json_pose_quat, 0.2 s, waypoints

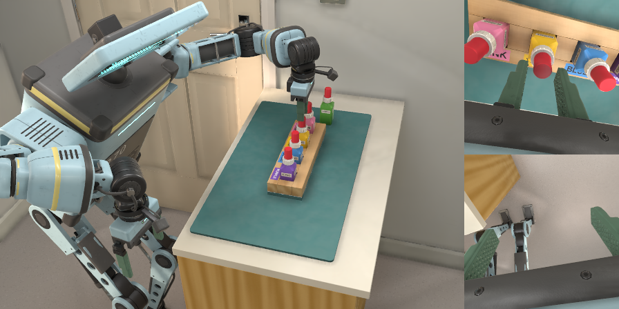R 385 -314 195, 0 0 -100, 0 -100 0, 110. L 490 374 167, 0 0 -100, 14 -99 0, 33. Base. Camera 982 -934 1074, -40 69 -60, 89 45 -6
{"right": {"position": [0.385, -0.314, 0.195], "rotation": [0.000, 1.000, 0.000, 0.002], "gripper": 0.110}, "left": {"position": [0.490, 0.374, 0.167], "rotation": [0.000, 0.998, 0.069, -0.002], "gripper": 0.033}, "base": [0.000, 0.000, 0.000]}

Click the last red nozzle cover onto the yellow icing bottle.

{"left": {"position": [0.473, 0.379, 0.205], "rotation": [0.000, 0.998, 0.068, -0.002]}}
